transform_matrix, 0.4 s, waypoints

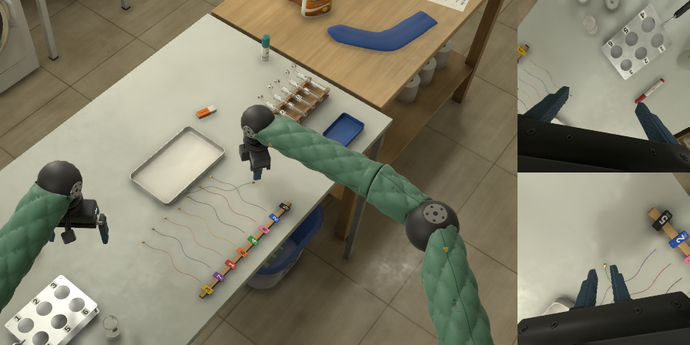R 929 213 51, 1 0 -100, -96 -29 0, 22. L 594 609 225, 0 0 -100, 0 100 0, 110. Camera -207 227 1559, 60 -1 -80, 3 -100 3
right matrix: 0.288 -0.958 0.005 0.929 -0.958 -0.288 0.000 0.213 0.001 -0.005 -1.000 0.051; gripper: 0.022
left matrix: -1.000 0.000 -0.002 0.594 0.000 1.000 -0.001 0.609 0.002 -0.001 -1.000 0.225; gripper: 0.110

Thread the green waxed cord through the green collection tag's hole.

right matrix: 0.242 -0.970 -0.004 0.926 -0.970 -0.242 -0.005 0.218 0.004 0.005 -1.000 0.010
left matrix: -1.000 0.000 -0.001 0.594 0.000 1.000 0.000 0.609 0.001 0.000 -1.000 0.225
